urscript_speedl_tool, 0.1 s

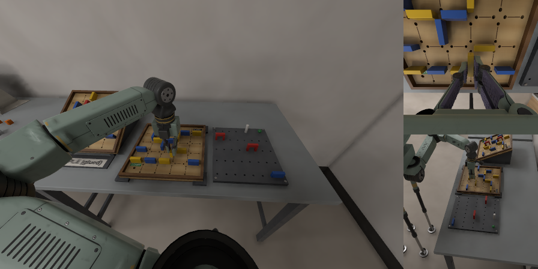R -122 421 381, 0 100 0, 100 0 -6, 11. Base. Camera 495, 0 67 74, 100 0 0

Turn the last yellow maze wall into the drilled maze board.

speedl(in_tool([-0.001, 0.001, 0.069, -0.08, 0.01, -0.10]), a=5)
rq_move(255)
set_base([0.000, 0.000, 0.00])
